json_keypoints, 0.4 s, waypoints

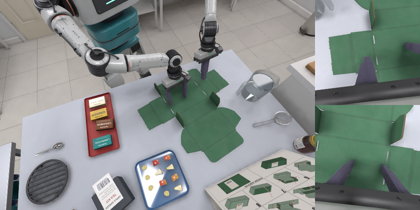R 554 4 777, 26 -5 -96, -21 -98 0, 85. L 566 206 807, 26 -14 -95, -20 -97 9, 0. Base. Camera 800 -338 1496, -36 29 -88, 68 73 -4
{"right": {"points": [523.4, 11.0, 893.1, 565.4, 56.0, 777.4, 543.5, -47.1, 777.3]}, "left": {"points": [534.0, 223.5, 921.9, 563.5, 196.6, 808.3, 567.6, 216.1, 806.5]}, "base": [0.0, 0.0, 0.000]}

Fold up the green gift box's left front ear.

{"right": {"points": [523.8, 10.3, 879.6, 565.1, 55.8, 764.0, 543.6, -46.9, 763.5]}, "left": {"points": [487.1, 275.3, 903.7, 514.3, 258.1, 787.6, 518.4, 277.6, 787.4]}, "base": [-0.2, 0.0, 0.000]}
